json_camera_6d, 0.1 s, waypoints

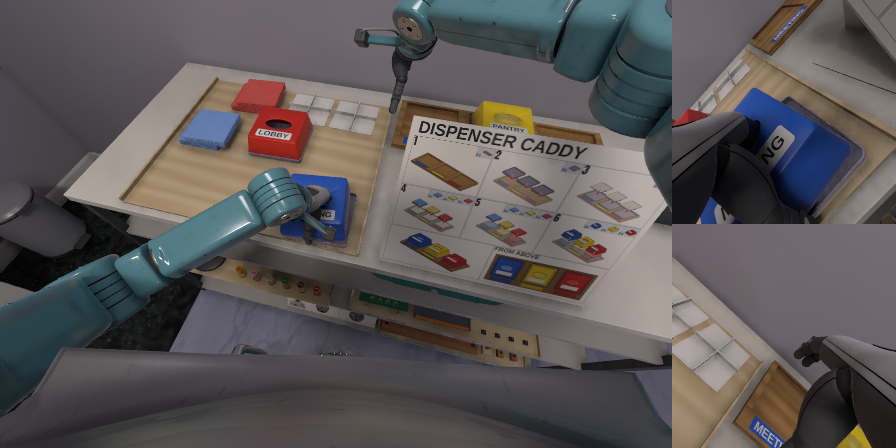R 134 -292 601, 0 51 86, 25 -83 49, 96, tips 15 -32 110, 21 125 111, 4 126 113. L -43 2 620, -3 59 81, -34 75 -56, 54, tips 14 -4 124, 21 -78 125, 4 -69 124. Base. Camera 566, 0 -51 -86
{"right": {"position": [0.134, -0.292, 0.601], "rotation": [-0.968, -0.215, 0.126, 0.250, -0.834, 0.491], "gripper": 0.096, "thumb": [0.015, -0.032, 0.110], "index": [0.021, 0.125, 0.111], "middle": [0.004, 0.126, 0.113]}, "left": {"position": [-0.043, 0.002, 0.620], "rotation": [0.941, 0.289, -0.174, -0.336, 0.754, -0.564], "gripper": 0.054, "thumb": [0.014, -0.004, 0.124], "index": [0.021, -0.078, 0.125], "middle": [0.004, -0.069, 0.124]}, "base": [0.000, 0.000, 0.000]}

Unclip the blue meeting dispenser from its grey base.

{"right": {"position": [0.134, -0.291, 0.601], "rotation": [-0.965, -0.226, 0.136, 0.264, -0.831, 0.490], "gripper": 0.096, "thumb": [0.015, -0.031, 0.111], "index": [0.021, 0.125, 0.111], "middle": [0.004, 0.126, 0.113]}, "left": {"position": [-0.043, 0.002, 0.619], "rotation": [0.941, 0.289, -0.174, -0.336, 0.754, -0.564], "gripper": 0.058, "thumb": [0.014, -0.003, 0.124], "index": [0.021, -0.078, 0.125], "middle": [0.004, -0.077, 0.126]}, "base": [0.000, -0.001, 0.000]}
